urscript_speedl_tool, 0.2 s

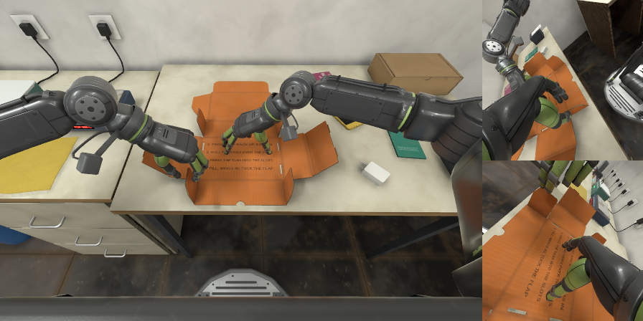R 20 479 372, 2 100 0, -100 2 9, 96, tips 15 -12 123, 24 106 124, 6 107 125, -10 40 66, -22 39 60. L -124 417 253, 1 100 0, -100 1 0, 25, tips 15 -27 124, 24 -66 126, 6 -67 125, -10 -40 66, -21 -39 60. Base. Head 0 55. Camera 516, 0 82 57, 100 0 0

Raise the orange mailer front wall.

speedl(in_tool([0.000, 0.003, 0.045, 0.00, 0.00, 0.00]), a=5) # right
rq_move(0) # right
set_thumb([0.000, 0.000, 0.000]) # right
set_index([0.000, 0.000, 0.000]) # right
set_middle([0.000, 0.000, 0.000]) # right
set_ring([0.000, 0.000, 0.000]) # right
set_little([0.000, 0.000, 0.000]) # right
speedl(in_tool([0.000, 0.008, 0.025, 0.00, 0.00, 0.00]), a=5) # left
rq_move(188) # left
set_thumb([0.000, 0.000, 0.000]) # left
set_index([0.000, 0.000, 0.000]) # left
set_middle([0.000, 0.000, 0.000]) # left
set_ring([0.000, 0.000, 0.000]) # left
set_little([0.000, 0.000, 0.000]) # left
set_base([0.000, 0.000, 0.00])
set_head([0.00, 0.00])
